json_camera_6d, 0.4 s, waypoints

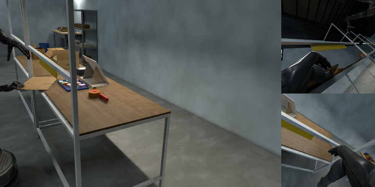R -774 -225 1424, 4 93 36, 94 -15 30, 96, tips 15 -12 123, 21 106 124, 4 106 125, -13 107 122, -28 104 102. L -1150 -51 2153, 85 45 -26, -32 85 43, 4, tips 15 -39 124, 22 -57 125, 4 -58 125, -12 -57 121, -27 -55 109. Base. Camera 1491, 5 -94 -32
{"right": {"position": [-0.774, -0.225, 1.424], "rotation": [-0.332, -0.325, 0.886, 0.943, -0.149, 0.299], "gripper": 0.096, "thumb": [0.015, -0.012, 0.123], "index": [0.021, 0.106, 0.124], "middle": [0.004, 0.106, 0.125], "ring": [-0.013, 0.107, 0.122], "little": [-0.028, 0.104, 0.102]}, "left": {"position": [-1.150, -0.051, 2.153], "rotation": [-0.413, 0.283, -0.865, -0.316, 0.847, 0.428], "gripper": 0.004, "thumb": [0.015, -0.039, 0.124], "index": [0.022, -0.057, 0.125], "middle": [0.004, -0.058, 0.125], "ring": [-0.012, -0.057, 0.121], "little": [-0.027, -0.055, 0.109]}, "base": [0.000, 0.000, 0.000]}

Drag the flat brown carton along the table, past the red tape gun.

{"right": {"position": [-0.774, -0.224, 1.423], "rotation": [-0.332, -0.325, 0.885, 0.943, -0.149, 0.299], "gripper": 0.096, "thumb": [0.015, -0.012, 0.123], "index": [0.021, 0.106, 0.124], "middle": [0.004, 0.106, 0.125], "ring": [-0.013, 0.107, 0.122], "little": [-0.028, 0.104, 0.102]}, "left": {"position": [-1.096, -0.040, 2.129], "rotation": [-0.215, 0.315, -0.925, -0.343, 0.862, 0.373], "gripper": 0.000, "thumb": [0.019, -0.069, 0.109], "index": [0.020, -0.040, 0.118], "middle": [0.004, -0.050, 0.122], "ring": [-0.012, -0.054, 0.120], "little": [-0.027, -0.055, 0.108]}, "base": [0.000, 0.000, 0.000]}
